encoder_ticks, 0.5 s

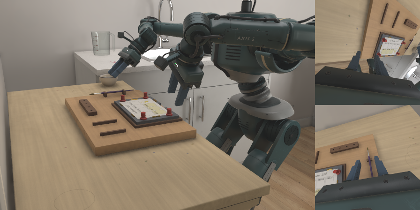R joints 94 66 -95 133 -136 74 78, 484 -243 124, 74 -4 -67, -6 -100 0, 41. L joints 111 58 -105 86 126 -83 23, 491 266 168, -2 -47 -88, -5 -88 47, 40. Torso joints 340. Base. Camera 937 1016 427, -44 -84 -31, -89 46 0
3123,2796,966,3561,502,2891,2939,41,3314,2707,856,3025,3486,1106,2309,40,340,0,0,2048

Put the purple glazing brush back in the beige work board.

3208,2797,987,3563,604,2928,2905,41,3316,2706,857,3024,3487,1104,2309,40,338,0,0,2048
